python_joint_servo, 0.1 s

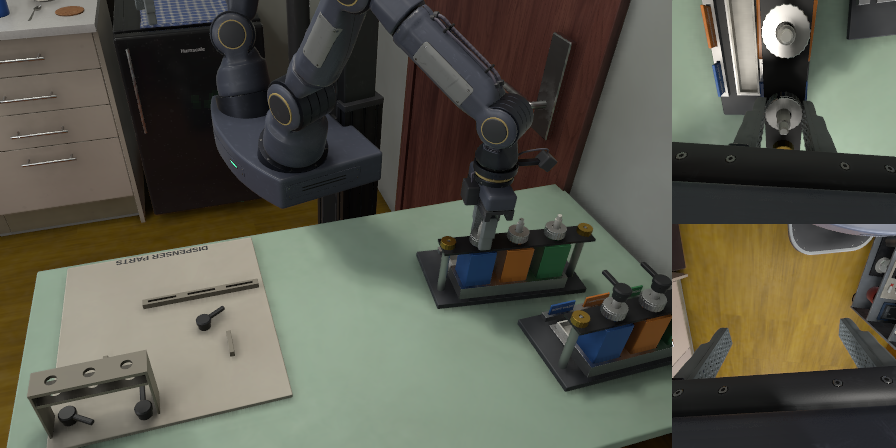R joints 20 -22 18 115 -13 85 -2, 250 -279 305, 0 0 -100, 0 100 0, 110. L joints 108 14 -5 90 10 57 -139, -85 627 135, 0 0 -100, 39 92 0, 34. Torso joints 534. Base. Camera 510 1196 775, -37 -69 -62, -88 47 1
right.servo_j([0.354, -0.389, 0.316, 2.005, -0.231, 1.490, -0.042])
right.gripper.move(0.110)
left.servo_j([1.883, 0.251, -0.083, 1.563, 0.177, 1.004, -2.433])
left.gripper.move(0.034)
torso.move(0.534)
base.move(0.000, 0.000, 0.000)

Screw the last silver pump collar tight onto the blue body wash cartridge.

left.servo_j([1.890, 0.250, -0.075, 1.564, 0.174, 1.004, -2.492])
left.gripper.move(0.025)
